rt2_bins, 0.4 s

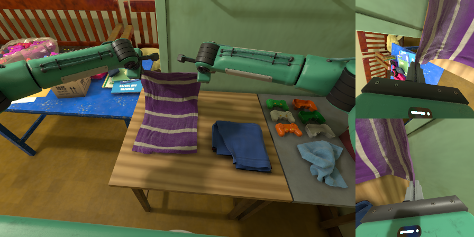R 778 -48 1007, 66 0 -75, 75 0 66, 3. L 779 225 1008, 67 0 -75, -75 -1 -67, 3. Base. Head 5 49. Camera 135 8 1438, 65 5 -75, 8 -100 0

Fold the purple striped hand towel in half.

0 94 128 129 128 129 128 254 94 127 129 128 128 128 255 128 128 128 128 128
